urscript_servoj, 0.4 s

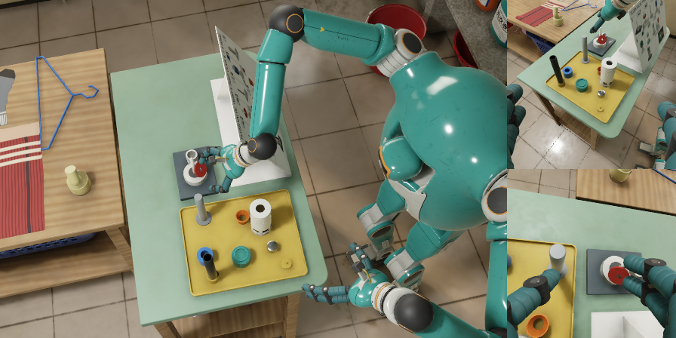R joints 123 52 -124 101 -109 62 -2, 589 -244 213, 53 -35 -77, -21 -94 28, 62, tips 0 -40 146, 12 39 147, -12 39 147. L joints 52 64 -4 107 -72 82 -115, 464 190 384, 26 -77 -59, -95 -30 -4, 126, tips 0 75 145, 12 -74 147, -12 -74 147. Torso joints 479. Base. Camera 775 521 1660, -18 -44 -88, -90 44 -3
servoj([2.1437, 0.9048, -2.1644, 1.7636, -1.9058, 1.0746, -0.0420]) # right
rq_move(130) # right
set_thumb([0.000, -0.040, 0.146]) # right
set_index([0.012, 0.039, 0.147]) # right
set_middle([-0.012, 0.039, 0.147]) # right
servoj([0.9104, 1.1104, -0.0616, 1.8724, -1.2615, 1.4251, -2.0064]) # left
rq_move(0) # left
set_thumb([0.000, 0.075, 0.145]) # left
set_index([0.012, -0.074, 0.147]) # left
set_middle([-0.012, -0.074, 0.147]) # left
set_torso([0.479])
set_base([0.000, 0.000, 0.0000])

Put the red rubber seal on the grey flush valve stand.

servoj([2.0591, 0.8171, -2.1974, 1.8281, -2.1064, 1.2427, 0.4379]) # right
rq_move(129) # right
